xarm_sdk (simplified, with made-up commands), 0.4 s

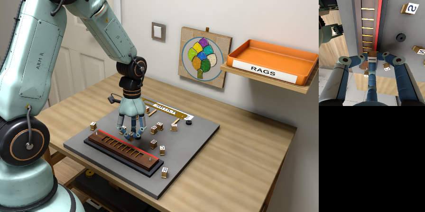R 283 -192 109, -13 -4 -99, 68 -73 -6, 15, tips 0 -17 146, 16 11 146, -8 6 143. Base. Camera -491 -450 739, 83 18 -53, 23 -97 4
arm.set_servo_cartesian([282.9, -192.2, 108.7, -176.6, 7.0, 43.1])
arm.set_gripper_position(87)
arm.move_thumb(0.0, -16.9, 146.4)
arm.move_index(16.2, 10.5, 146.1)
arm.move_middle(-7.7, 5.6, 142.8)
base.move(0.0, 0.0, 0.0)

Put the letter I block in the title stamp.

arm.set_servo_cartesian([266.9, -178.2, 86.4, -176.5, 7.0, 39.9])
arm.set_gripper_position(0)
arm.move_thumb(0.0, -9.4, 143.1)
arm.move_index(9.2, -1.5, 141.1)
arm.move_middle(-6.4, 5.3, 142.4)
base.move(-0.1, 0.0, 0.0)
